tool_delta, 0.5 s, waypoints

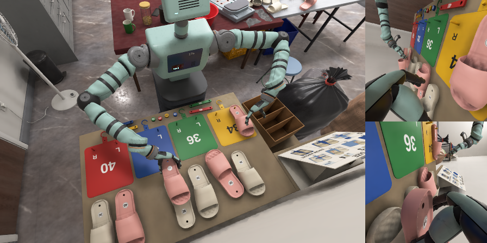R -58 805 211, 22 76 -61, 94 -1 33, 70, tips 13 -2 105, 18 80 106, 4 82 105. L 392 790 467, 17 85 -50, 94 1 34, 81, tips 13 17 100, 18 -92 103, 4 -96 102. Base. Camera 1715, 0 86 50, 100 0 0

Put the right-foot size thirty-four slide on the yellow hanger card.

R573667440500500500485t503546493i499471499m500481498 L500500500t500500500i500497498m500500500 B500500500
